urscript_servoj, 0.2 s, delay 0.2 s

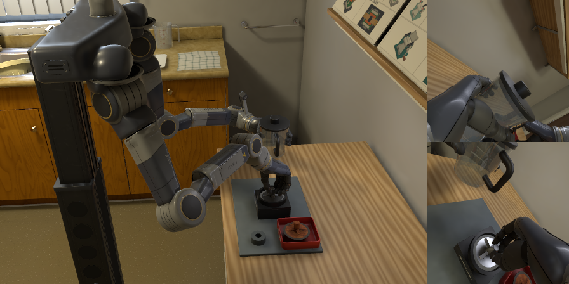R joints 39 37 -88 91 23 -58 25, 482 -30 91, 0 0 -100, 87 50 0, 6, tips 14 35 124, 21 62 125, 4 52 124, -13 51 122, -28 53 109. L joints 15 14 13 62 90 -79 -14, 515 149 177, 1 -100 0, -100 -1 0, 90, tips 14 8 124, 20 -102 125, 3 -93 126, -12 -94 121, -29 -105 102. Torso joints 752. Base. Camera 272 -1165 929, 2 87 -50, 100 -5 -4
servoj([0.6735, 0.6479, -1.5381, 1.5904, 0.3933, -1.0091, 0.4300]) # right
rq_move(239) # right
set_thumb([0.014, 0.035, 0.124]) # right
set_index([0.021, 0.062, 0.125]) # right
set_middle([0.004, 0.052, 0.124]) # right
set_ring([-0.013, 0.051, 0.122]) # right
set_little([-0.028, 0.053, 0.109]) # right
servoj([0.2605, 0.2410, 0.2280, 1.0903, 1.5629, -1.3857, -0.2488]) # left
rq_move(15) # left
set_thumb([0.014, 0.008, 0.124]) # left
set_index([0.020, -0.102, 0.125]) # left
set_middle([0.003, -0.093, 0.126]) # left
set_ring([-0.012, -0.094, 0.121]) # left
set_little([-0.029, -0.105, 0.102]) # left
set_torso([0.752])
set_base([0.000, 0.000, 0.0000])

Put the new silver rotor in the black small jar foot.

servoj([0.6751, 0.6440, -1.5402, 1.5880, 0.3886, -1.0048, 0.4302]) # right
rq_move(255) # right
set_thumb([0.016, 0.042, 0.121]) # right
set_index([0.021, 0.054, 0.123]) # right
set_middle([0.004, 0.051, 0.124]) # right
set_ring([-0.013, 0.052, 0.122]) # right
servoj([0.2605, 0.2405, 0.2278, 1.0917, 1.5629, -1.3856, -0.2480]) # left
rq_move(54) # left
set_thumb([0.015, -0.006, 0.127]) # left
set_index([0.020, -0.094, 0.127]) # left
set_middle([0.004, -0.083, 0.126]) # left
set_ring([-0.013, -0.094, 0.121]) # left
